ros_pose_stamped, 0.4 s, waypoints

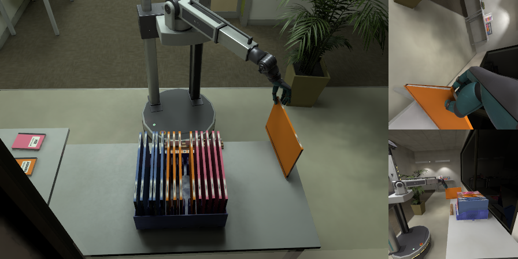R 722 388 237, 46 -16 -87, 2 99 -16, 12, tips 15 31 123, 21 59 121, 3 58 120, -13 61 120, -28 79 107. Base. Camera 1735 -359 1359, -62 18 -76, 24 97 3
pose: {position: {x: 0.7220, y: 0.3881, z: 0.2367}, orientation: {x: -0.010, y: 0.968, z: -0.083, w: 0.238}}
gripper: {position: 0.0120}
thumb: {thumb_x: 0.0151, thumb_y: 0.0312, thumb_z: 0.1233}
index: {index_x: 0.0212, index_y: 0.0589, index_z: 0.1208}
middle: {middle_x: 0.0032, middle_y: 0.0575, middle_z: 0.1197}
ring: {ring_x: -0.0129, ring_y: 0.0615, ring_z: 0.1196}
little: {little_x: -0.0280, little_y: 0.0791, little_z: 0.1070}
base: {forward: 0.0000, left: 0.0000, turn_left: 0.000}

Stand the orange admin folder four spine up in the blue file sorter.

pose: {position: {x: 0.7308, y: 0.3854, z: 0.2364}, orientation: {x: -0.011, y: 0.968, z: -0.078, w: 0.237}}
gripper: {position: 0.0213}
thumb: {thumb_x: 0.0151, thumb_y: 0.0291, thumb_z: 0.1218}
index: {index_x: 0.0212, index_y: 0.0660, index_z: 0.1224}
middle: {middle_x: 0.0037, middle_y: 0.0633, middle_z: 0.1223}
ring: {ring_x: -0.0129, ring_y: 0.0656, ring_z: 0.1196}
little: {little_x: -0.0280, little_y: 0.0770, little_z: 0.1069}
base: {forward: -0.0001, left: -0.0001, turn_left: 0.000}
